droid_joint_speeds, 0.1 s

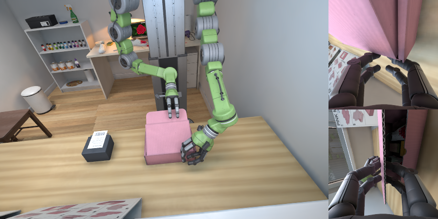R joints -54 -30 21 98 -38 -70 -88, 440 -16 148, 88 -2 -47, -47 1 -88, 2, tips 18 -11 145, 18 7 143, -18 7 143, -18 -11 144. L joints -3 27 23 22 63 -75 -89, 632 17 71, 18 -61 -77, 18 79 -58, 11, tips 19 14 146, 18 -14 146, -18 -14 147, -18 14 146. Torso joints 779. Base. Camera 1017 -51 683, -77 -1 -64, 6 99 -9

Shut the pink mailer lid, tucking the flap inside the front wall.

[0.15, 0.03, 0.09, -0.03, 0.40, -0.05, -0.32, 0.99, 0.000, 0.000, 0.000, 0.000, 0.000, 0.000, 0.000, 0.000, 0.000, 0.000, 0.000, 0.000, 0.00, 0.00, 0.00, 0.00, 0.00, 0.00, 0.00, 0.91, 0.000, 0.000, 0.000, 0.000, 0.000, 0.000, 0.000, 0.000, 0.000, 0.000, 0.000, 0.000, 0.000, 0.000, 0.000, 0.00]
